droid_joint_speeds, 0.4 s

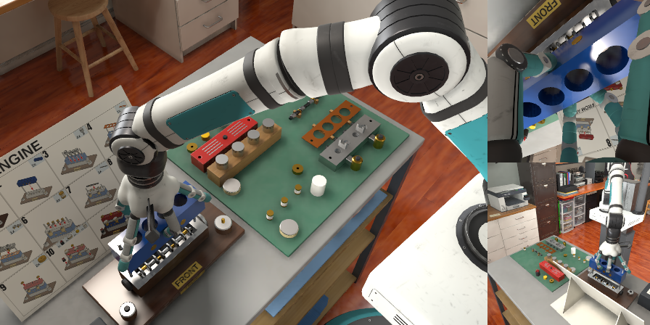R joints -41 37 90 -2 51 36, 519 393 164, 5 0 -100, 99 11 5, 50, tips 0 -35 146, 103 -35 137, 18 27 146, -18 27 146, -102 -36 138. Torso joints 757. Base. Camera 43 588 951, 47 -41 -78, -65 -76 1

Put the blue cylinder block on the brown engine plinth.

[0.01, 0.12, 0.05, 0.03, -0.20, -0.03, 0.78, 0.000, 0.000, 0.000, 0.000, 0.000, 0.000, 0.003, 0.000, 0.002, -0.003, 0.000, 0.000, 0.000, 0.000, 0.000, 0.000, 0.000, 0.000, 0.000]
